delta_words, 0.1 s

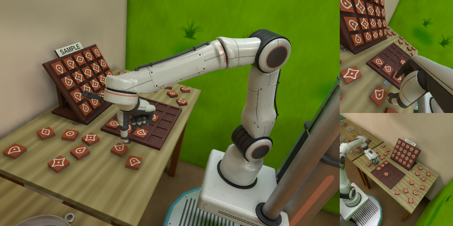R -78 526 639, 0 100 2, 23 -2 97, 36, tips 22 26 177, 21 107 179, 9 61 104, -14 57 91, -31 56 80. Base. Camera 602, 8 55 83, 99 -14 0

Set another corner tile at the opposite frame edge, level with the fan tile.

R right 13 near 47 ccw 2 open 1t499499500i500500500m500500501r500499502l500500501
